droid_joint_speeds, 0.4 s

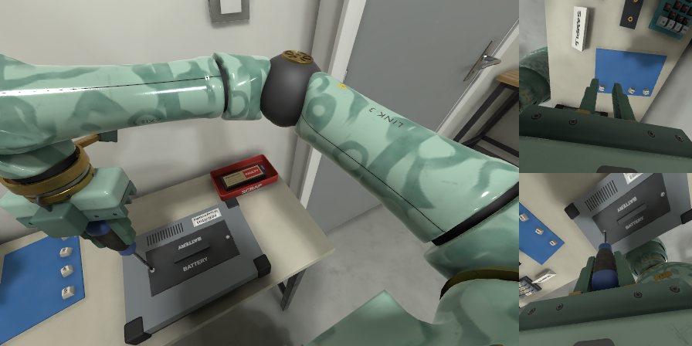R joints 104 -3 -82 90 136 -119 -28, 398 95 203, -5 2 -100, -32 -95 0, 29. L joints 78 70 -58 113 134 -128 -4, 444 364 169, 1 -2 -100, 100 0 1, 24. Torso joints 269. Base. Camera 166 -35 504, 61 -31 -73, -45 -89 0

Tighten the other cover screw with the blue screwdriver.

[-0.27, -0.13, 0.28, -0.07, 0.13, -0.69, -1.79, 1.00, 0.00, 0.00, 0.00, 0.00, 0.00, 0.00, 0.00, 0.78, 0.000, 0.000, 0.000, 0.000]
